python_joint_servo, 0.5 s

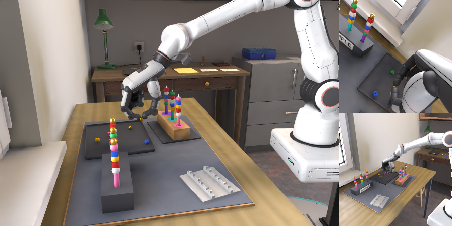R joints -3 15 100 10 34 -38, 701 89 93, 1 0 -100, 95 32 1, 0, tips 24 52 155, 27 78 157, 9 62 94, -14 58 84, -30 58 75. Torso joints 329. Base. Camera 623 981 427, -2 -94 -33, -100 2 0
arm.servo_j([-0.049, 0.261, 1.746, 0.180, 0.602, -0.666])
arm.gripper.move(0.000)
arm.move_thumb(0.024, 0.052, 0.155)
arm.move_index(0.027, 0.078, 0.157)
arm.move_middle(0.009, 0.062, 0.094)
arm.move_ring(-0.014, 0.058, 0.084)
arm.move_little(-0.030, 0.058, 0.075)
torso.move(0.329)
base.move(0.000, 0.000, 0.000)

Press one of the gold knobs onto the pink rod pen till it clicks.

arm.servo_j([0.023, -0.012, 1.861, 0.140, 0.822, -0.799])
arm.move_thumb(0.025, 0.057, 0.152)
arm.move_index(0.027, 0.074, 0.154)
arm.move_middle(0.009, 0.064, 0.090)
arm.move_ring(-0.014, 0.061, 0.080)
arm.move_little(-0.030, 0.059, 0.072)
